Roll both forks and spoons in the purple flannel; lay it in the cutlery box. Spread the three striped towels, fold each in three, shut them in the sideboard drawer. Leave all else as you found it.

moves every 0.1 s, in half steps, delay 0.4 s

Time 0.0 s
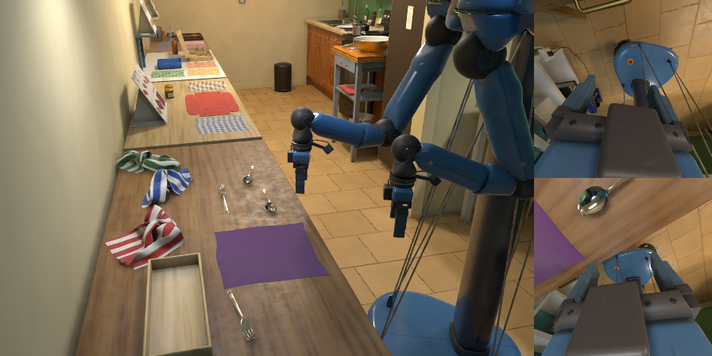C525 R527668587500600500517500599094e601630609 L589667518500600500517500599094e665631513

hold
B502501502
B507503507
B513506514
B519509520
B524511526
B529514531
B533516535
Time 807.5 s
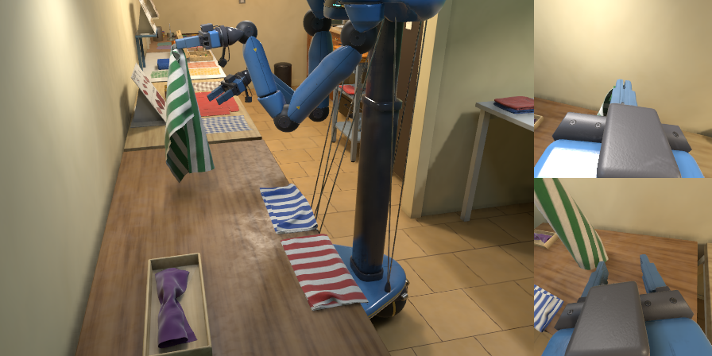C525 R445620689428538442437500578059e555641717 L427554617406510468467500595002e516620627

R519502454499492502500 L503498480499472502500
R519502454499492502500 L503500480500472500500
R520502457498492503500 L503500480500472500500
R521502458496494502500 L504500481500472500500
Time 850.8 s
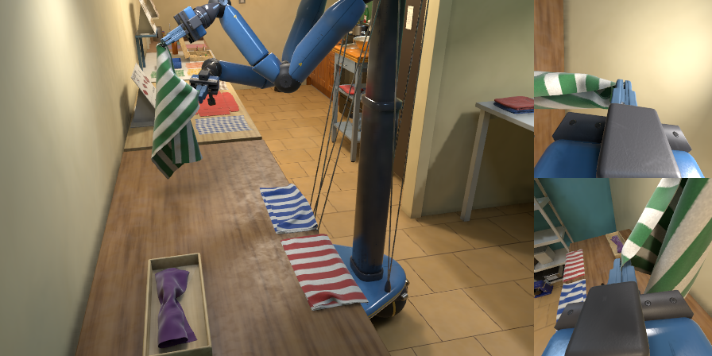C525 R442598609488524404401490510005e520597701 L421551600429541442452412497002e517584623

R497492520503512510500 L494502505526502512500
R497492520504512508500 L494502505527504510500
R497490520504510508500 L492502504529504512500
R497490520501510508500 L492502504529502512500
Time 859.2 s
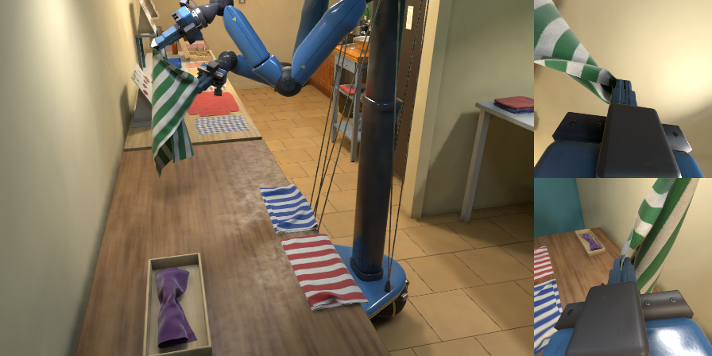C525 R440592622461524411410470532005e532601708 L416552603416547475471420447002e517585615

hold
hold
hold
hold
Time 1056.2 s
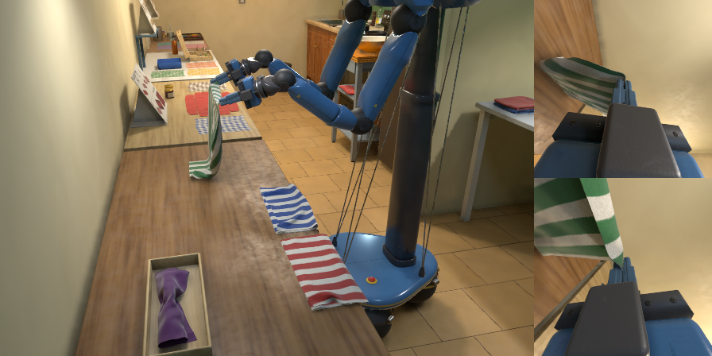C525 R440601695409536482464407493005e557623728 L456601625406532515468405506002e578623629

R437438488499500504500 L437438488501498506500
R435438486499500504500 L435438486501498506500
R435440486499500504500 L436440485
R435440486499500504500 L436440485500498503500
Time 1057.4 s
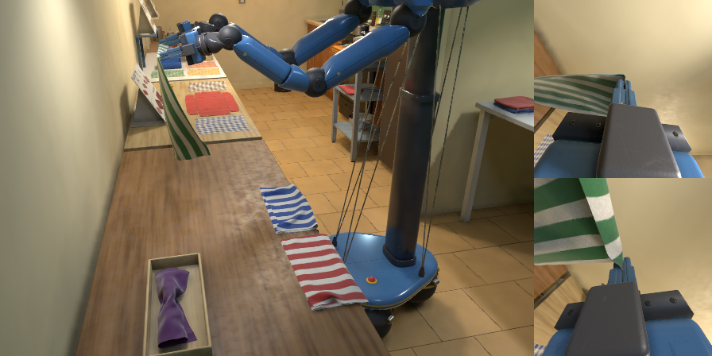C525 R397563687406528481472404494004e521587719 L413562616404524513476403505002e540588622

R500496500
hold
hold
hold
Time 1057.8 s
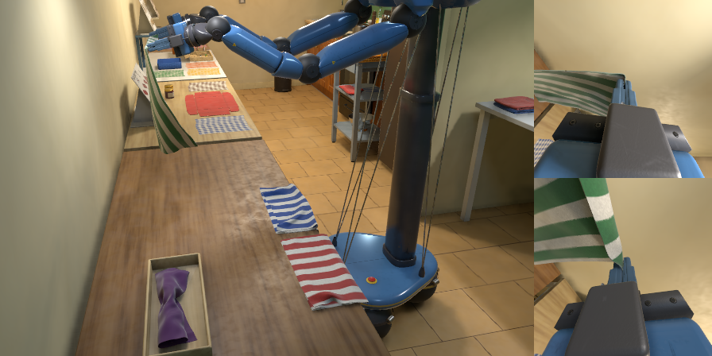C525 R390556685406527481473404495005e515575717 L406556615404524513477403505002e534576621

hold
hold
hold
hold
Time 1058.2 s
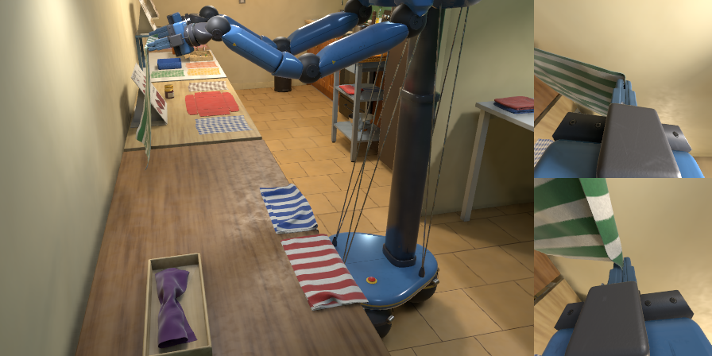C525 R391556685406527481473404495005e515575717 L406556615404524513477403505002e534576621

hold
L500498500502500501500
hold
hold
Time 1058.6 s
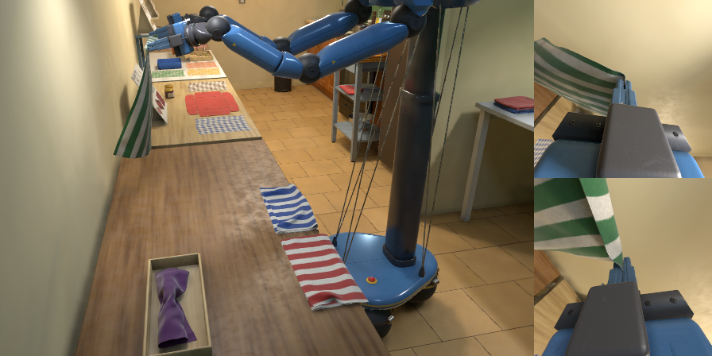C525 R391556685406527481473404495005e515575717 L406556615404524513477403505002e534576621

hold
hold
hold
hold
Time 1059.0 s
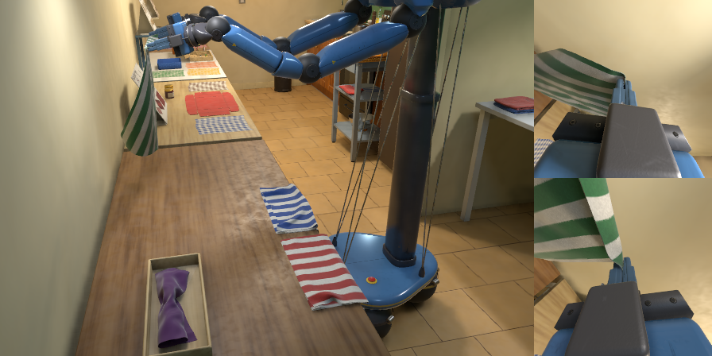C525 R391557685406527481473404495005e515575717 L406556615404523513477403504002e534576621

hold
hold
hold
hold
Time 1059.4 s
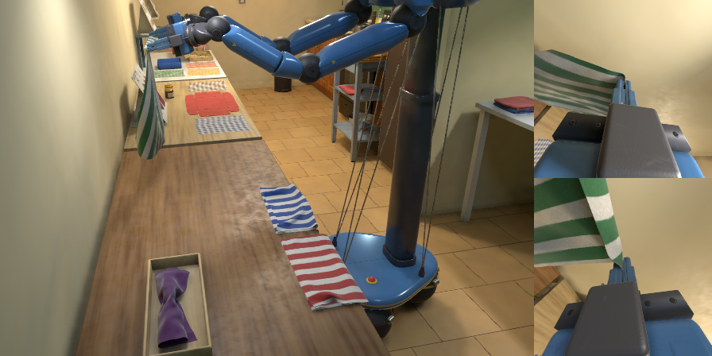C525 R391556685406527481473404495005e515575717 L406556615404523513477403504002e534576621

hold
hold
hold
hold
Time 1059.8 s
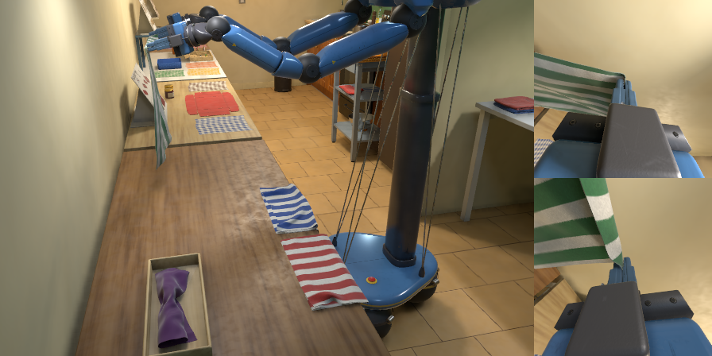C525 R390557685406527481473404495004e515575717 L406556615404523513477403504002e534576621

hold
hold
hold
hold
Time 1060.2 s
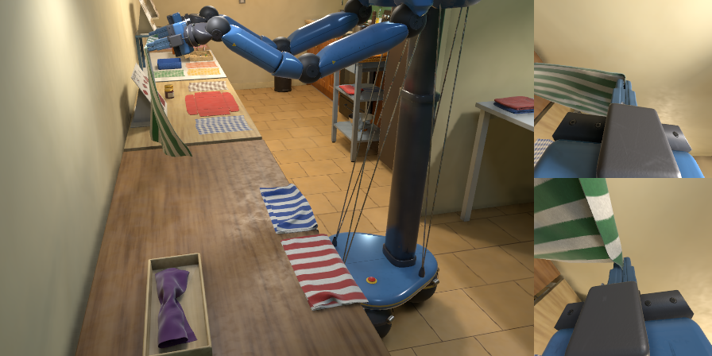C525 R390556685406527481473404495004e515575717 L406556615404523513477403504002e534576621

hold
hold
hold
hold
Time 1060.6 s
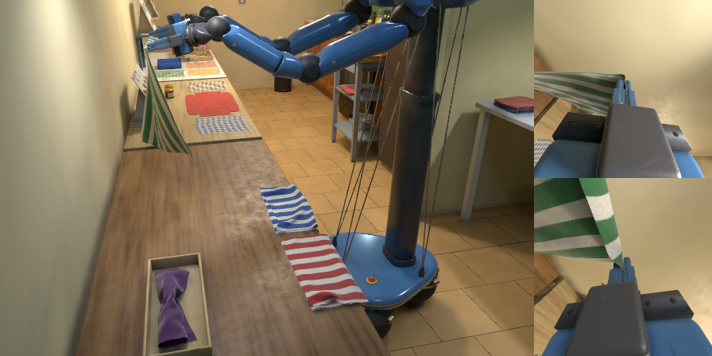C525 R391556685406527481473404495004e515575717 L406556615404523513477403504002e534576621

hold
hold
hold
hold
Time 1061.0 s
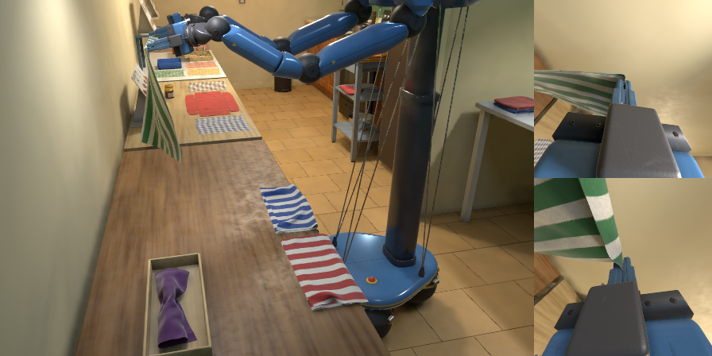C525 R391557685406527481473404495004e515575717 L406556615404523513477403504002e534576621

hold
hold
hold
hold
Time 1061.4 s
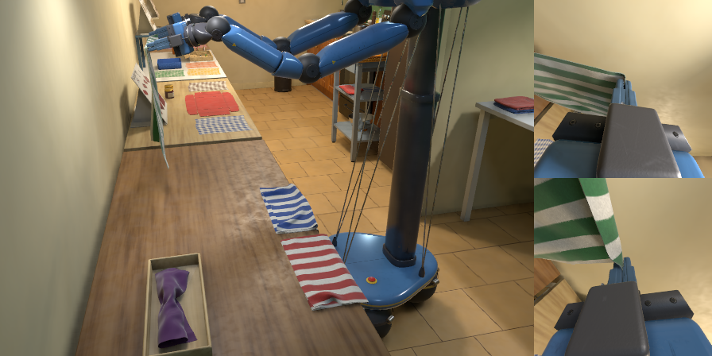C525 R391557685406527481473404495004e515575717 L406556615404523513477403504002e534576621

hold
hold
hold
hold
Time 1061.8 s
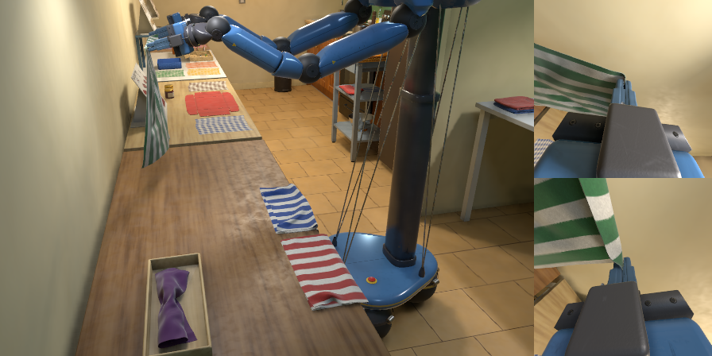C525 R391557685406527481473404495004e515575717 L406556615404523513477403504002e534576621

hold
hold
hold
hold
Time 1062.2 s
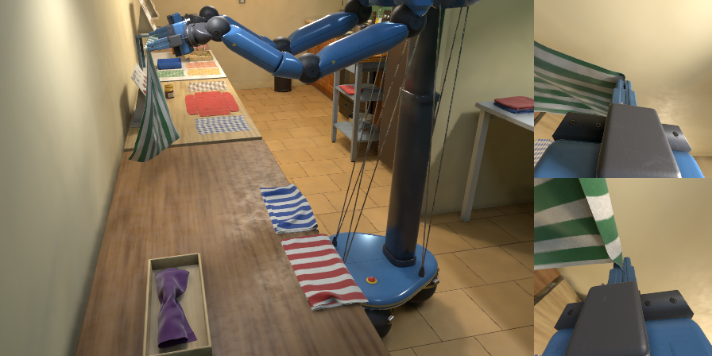C525 R391557685406527481473404495004e515575717 L406556615404523513477403504002e534576621

hold
hold
hold
hold
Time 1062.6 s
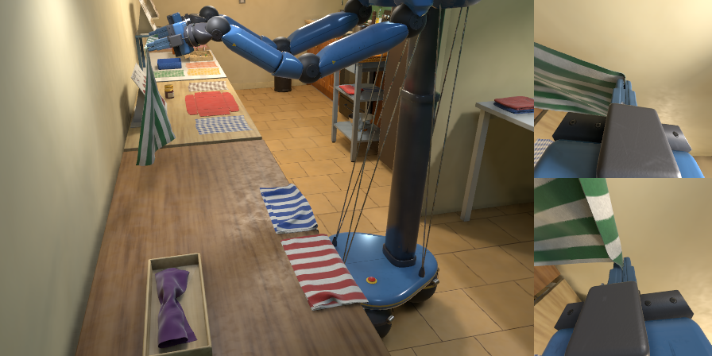C525 R391557685406527481473404495004e515575717 L406556615404523513477403504002e534576621

hold
hold
hold
hold
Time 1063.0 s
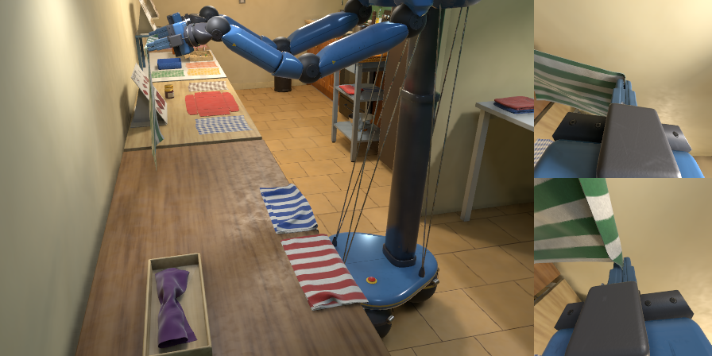C525 R391557685406527481473404495004e515575717 L406556615404523513477403504002e534576621

hold
hold
hold
hold
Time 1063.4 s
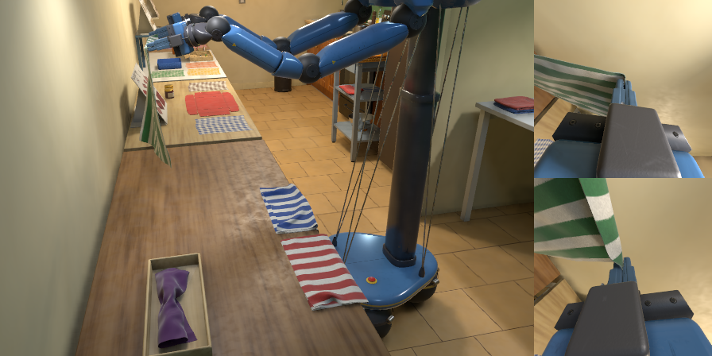C525 R390556685406527481473404495004e515575717 L406556615404523513477403504002e534576621

hold
hold
hold
hold
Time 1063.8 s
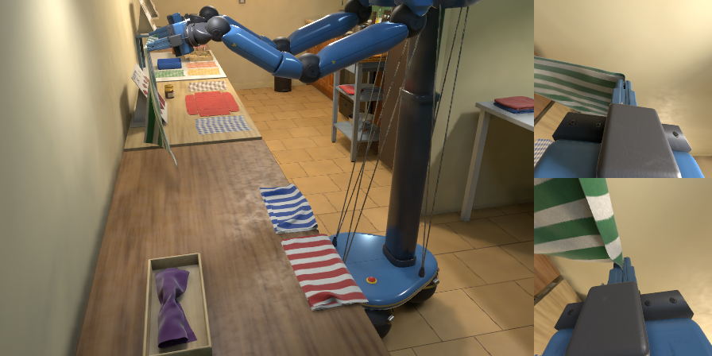C525 R391557685406527481473404495004e515575717 L406556615404523513477403504002e534576621

hold
hold
hold
hold
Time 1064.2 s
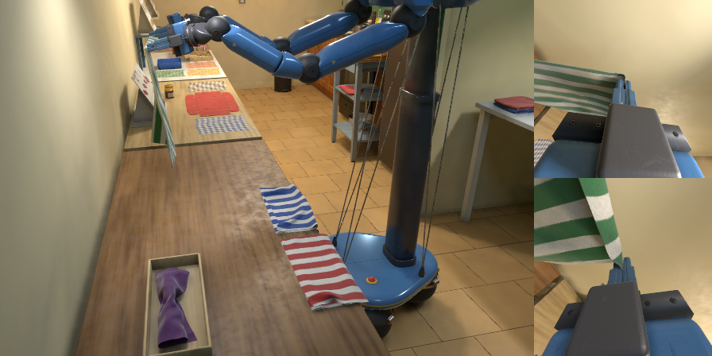C525 R391557685406527481473404495004e515575717 L406556615404523513477403504002e534576621

hold
hold
hold
hold
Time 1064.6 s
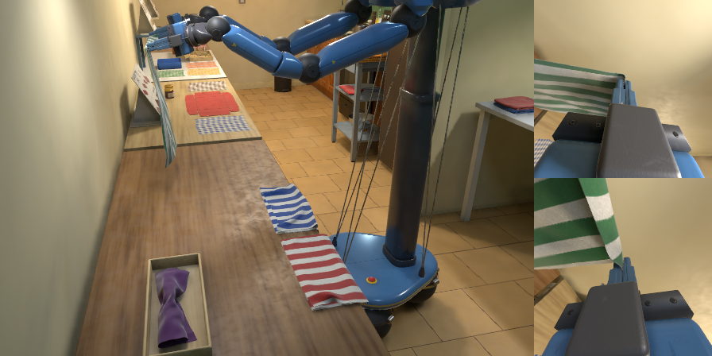C525 R391556685406527481473404495004e515575717 L406556615404523513477403504002e534576621

hold
hold
hold
hold
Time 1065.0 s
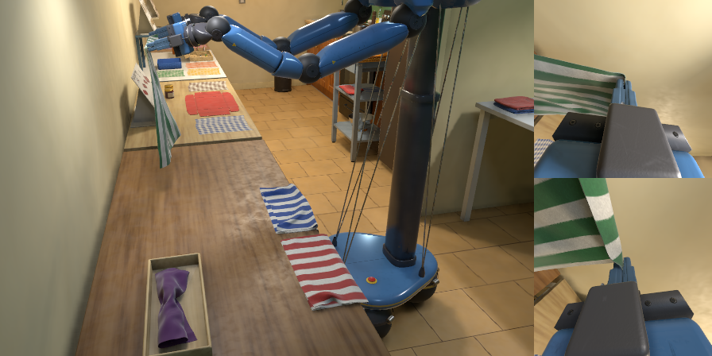C525 R391556685406527481473404495004e515575717 L406556615404523513477403504002e534576621

hold
hold
hold
hold
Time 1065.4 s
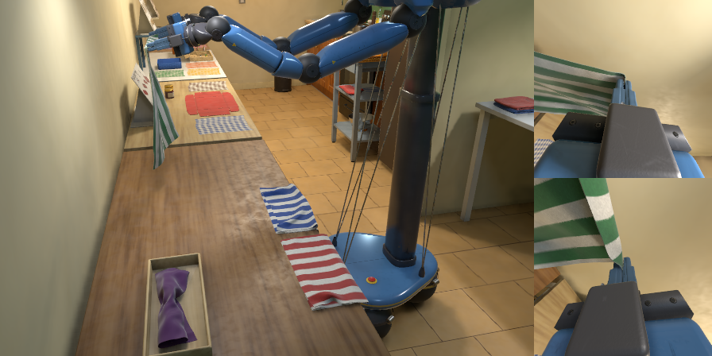C525 R391557685406527481473404495004e515575717 L406556615404523513477403504002e534576621

hold
hold
hold
hold
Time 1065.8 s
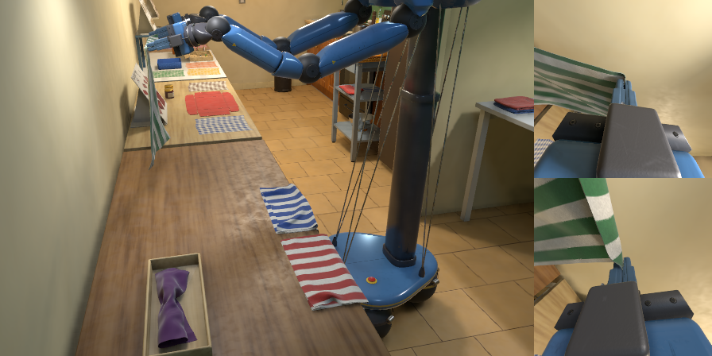C525 R391556685406527481473404495004e515575717 L406556615404523513477403504002e534576621

hold
hold
hold
hold
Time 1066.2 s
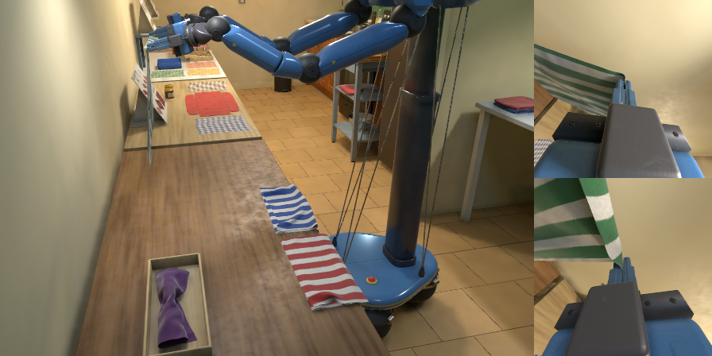C525 R390557685406527481473404495004e515575717 L406556615404523513477403504002e534576621

hold
hold
hold
hold
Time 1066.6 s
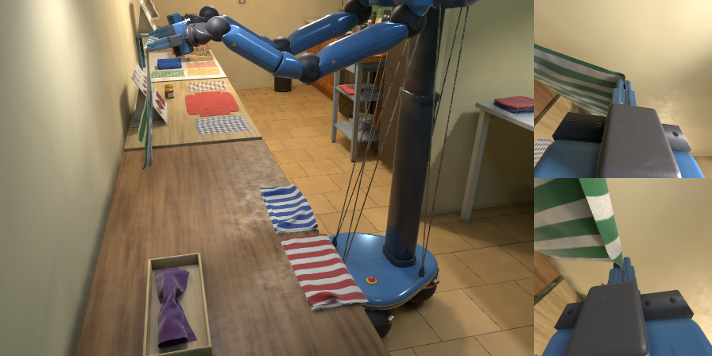C525 R391556685406527481473404495004e515575717 L406556615404523513477403504002e534576621

hold
hold
hold
hold
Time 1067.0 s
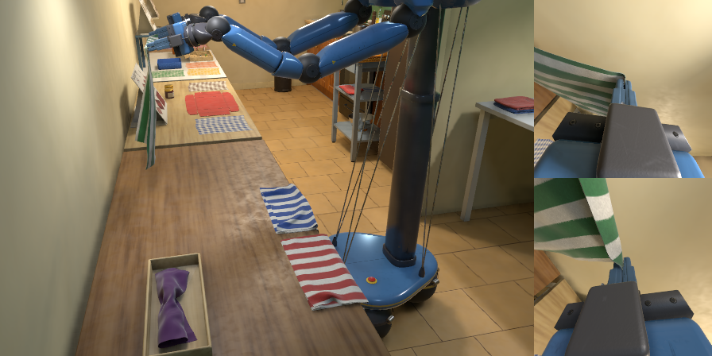C525 R391556685406527481473404495004e515575717 L406556615404523513477403504002e534576621

hold
hold
hold
hold
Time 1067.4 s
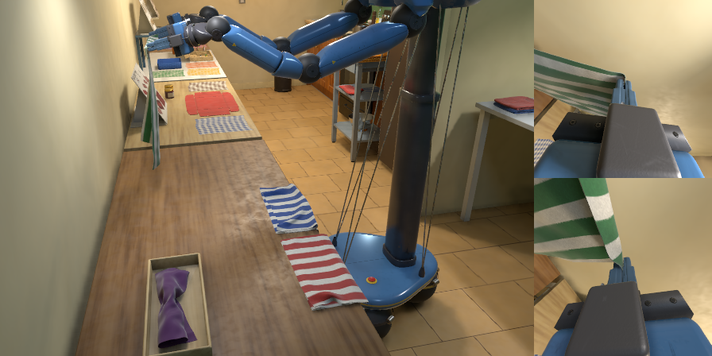C525 R391557685406527481473404495004e515575717 L406556615404523513477403504002e534576621

hold
hold
hold
hold
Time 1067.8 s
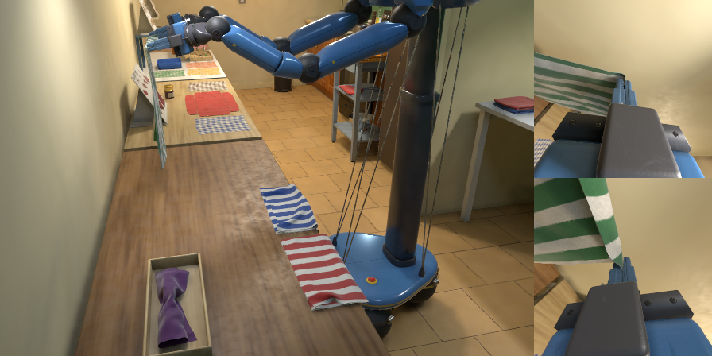C525 R391557685406527481473404495004e515575717 L406556615404523513477403504002e534576621

hold
hold
hold
hold
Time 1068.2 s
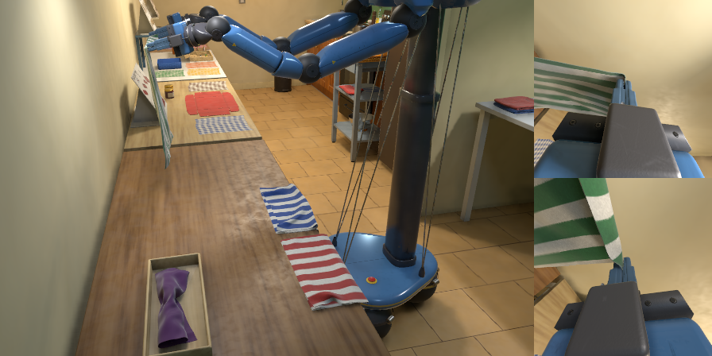C525 R391556685406527481473404495004e515575717 L406556615404523513477403504002e534576621

hold
hold
hold
hold
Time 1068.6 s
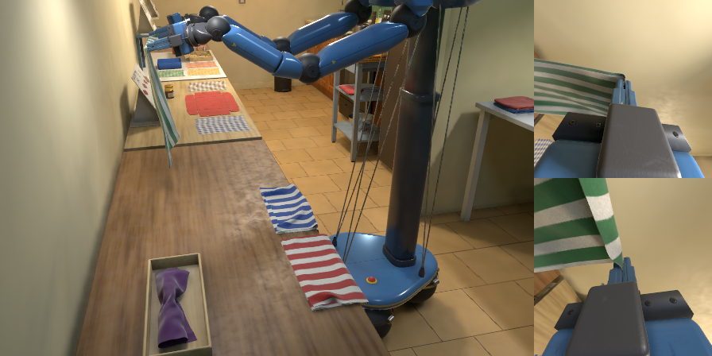C525 R391556685406527481473404495004e515575717 L406556615404523513477403504002e534576621

hold
hold
hold
hold
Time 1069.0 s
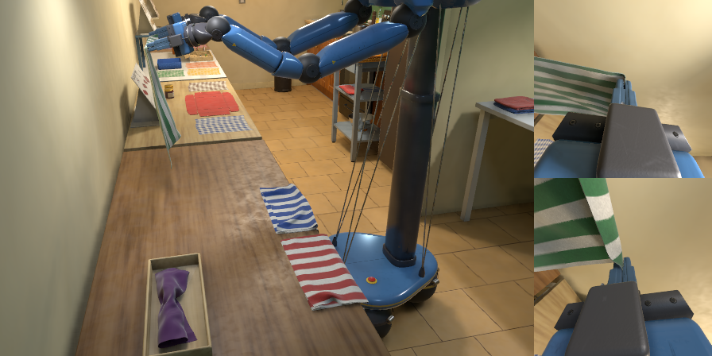C525 R391557685406527481473404495004e515575717 L406556615404523513477403504002e534576621

hold
hold
hold
hold
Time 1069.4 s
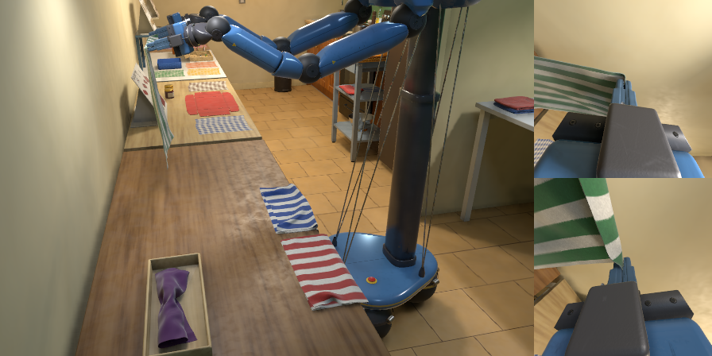C525 R391556685406527481473404495004e515575717 L406556615404523513477403504002e534576621

hold
hold
hold
hold
